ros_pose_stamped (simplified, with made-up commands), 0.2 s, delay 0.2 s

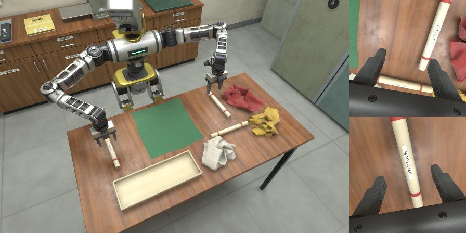R 436 -309 889, -1 0 -100, -7 100 0, 69. L 406 340 982, 0 -1 -100, -3 100 -1, 65. Base. Camera 1164 -265 1845, -59 28 -76, 42 91 1
right_pose: {position: {x: 0.4358, y: -0.3094, z: 0.8892}, orientation: {x: 0.033, y: -0.999, z: 0.000, w: 0.003}}
right_gripper: {position: 0.0690}
left_pose: {position: {x: 0.4064, y: 0.3404, z: 0.9822}, orientation: {x: -0.013, y: 1.000, z: -0.003, w: 0.000}}
left_gripper: {position: 0.0650}
base: {forward: 0.0000, left: 0.0000, turn_left: 0.000}

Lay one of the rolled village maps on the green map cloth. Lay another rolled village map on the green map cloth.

right_pose: {position: {x: 0.4358, y: -0.3102, z: 0.8753}, orientation: {x: 0.030, y: -1.000, z: 0.002, w: 0.001}}
right_gripper: {position: 0.0600}
left_pose: {position: {x: 0.3950, y: 0.3922, z: 0.9233}, orientation: {x: -0.017, y: 1.000, z: -0.002, w: 0.000}}
left_gripper: {position: 0.0600}
